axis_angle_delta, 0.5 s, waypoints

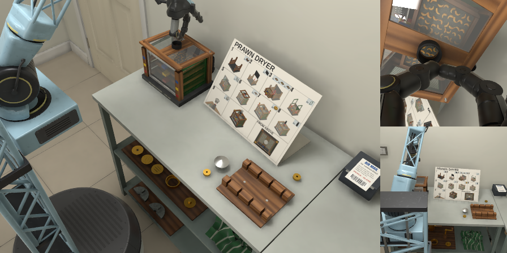R 728 -2 235, 5 0 -100, 95 31 5, 0, tips 0 -17 170, 30 118 163, 0 2 167, -30 118 163. Camera -138 -921 1066, 47 48 -74, 71 -71 0

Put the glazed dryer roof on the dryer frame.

position: 0.8 0.0 -0.1; rotation: -0.05 -0.16 0.99 6.6; gripper: 3.7; thumb: 0.0 -1.4 0.5; index: 0.0 0.7 -0.6; middle: 0.0 2.7 1.1; ring: 0.0 0.7 -0.6
